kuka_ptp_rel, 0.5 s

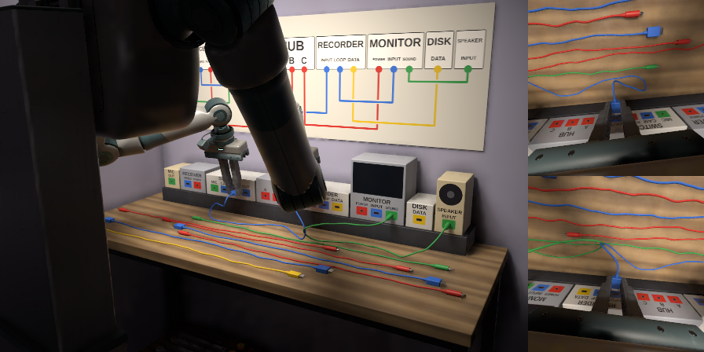R joints 34 -6 -39 82 7 -99 36, 648 43 98, 27 2 -96, -6 100 0, 20. L joints 30 33 -37 103 32 -95 47, 618 280 98, 26 5 -96, -18 98 0, 20. Torso joints 924. Base. Camera -462 -749 515, 74 62 -24, 64 -77 -3

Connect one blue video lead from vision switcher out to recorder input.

R: PTP_REL {A1 0.54, A2 -0.01, A3 -0.05, A4 -1.89, A5 0.77, A6 1.61, A7 -1.64}
R: GRIP(0.0)
L: PTP_REL {A1 0.21, A2 -0.15, A3 -0.35, A4 -1.47, A5 0.12, A6 1.55, A7 -1.95}
L: GRIP(0.5)
